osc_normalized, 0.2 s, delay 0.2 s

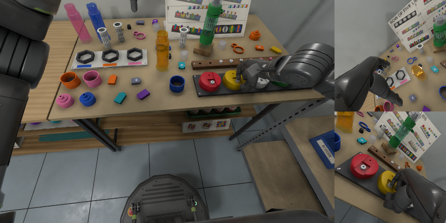R 480 -328 842, 6 0 -100, 100 0 6, 11, tips 18 28 107, 17 66 108, 7 43 74, -10 40 66, -22 39 59. L 604 26 1077, 0 0 -100, -100 0 0, 96, tips 15 12 123, 21 -106 124, 4 -106 125, -13 -107 122, -28 -104 102. Base. Camera 158 -10 1234, 50 -7 -86, -10 -99 2

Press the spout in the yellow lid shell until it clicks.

[-0.003, -0.002, -0.004, -0.011, 0.005, -0.001, 0.77, 0.000, 0.000, 0.000, 0.000, 0.000, 0.000, 0.000, 0.000, 0.000, 0.000, 0.000, 0.000, 0.000, 0.000, 0.000, 0.000, 0.000, 0.000, 0.000, 0.000, 0.000, -1.00, 0.000, 0.000, 0.000, 0.000, 0.000, 0.000, 0.000, 0.000, 0.000, 0.000, 0.000, 0.000, 0.000, 0.000, 0.000, 0.000, 0.000, 0.000]
